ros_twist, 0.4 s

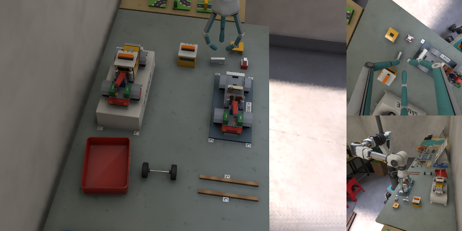R 592 -426 112, -3 -6 -100, -32 95 -5, 31, tips 0 -22 200, 19 11 199, -19 11 199. Camera 372 553 1016, 22 -58 -79, -92 -39 3

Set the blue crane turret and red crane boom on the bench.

twist: {linear: {x: -0.118, y: 0.202, z: 0.009}, angular: {x: 0.01, y: -0.07, z: -0.05}}
gripper: {position: 0.031}
thumb: {thumb_x: 0.000, thumb_y: 0.000, thumb_z: 0.000}
index: {index_x: 0.000, index_y: 0.000, index_z: 0.000}
middle: {middle_x: 0.000, middle_y: 0.000, middle_z: 0.000}
